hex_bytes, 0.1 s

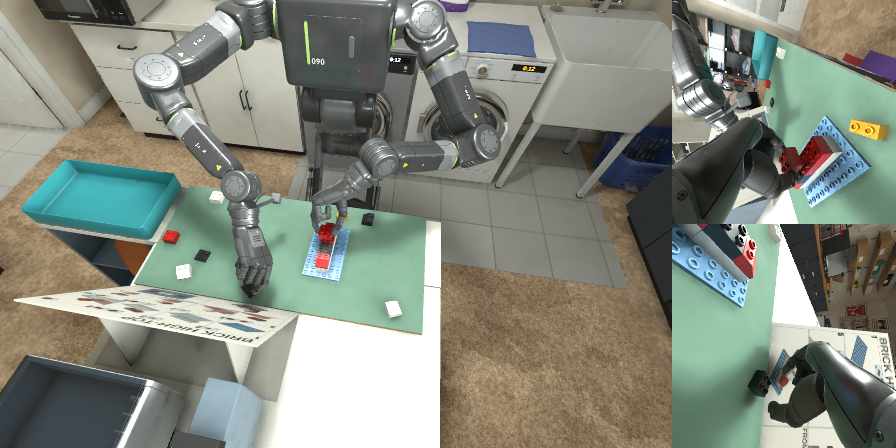R -216 716 349, -43 81 -41, 69 0 -72, 30, tips 15 16 124, 15 78 125, 6 43 74, -10 40 66, -21 40 59. L -34 692 475, -12 81 -57, 98 0 -21, 15, tips 15 -26 124, 15 -67 125, 6 -45 62, -10 -42 56, -22 -41 51. Base. Camera 781, -1 81 58, 100 1 0

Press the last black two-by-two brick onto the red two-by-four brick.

800800800800800800AF9800800800800800800800800800800800800800800800800800800800800800FFB800800800800800800800800800800800800800800800800800800
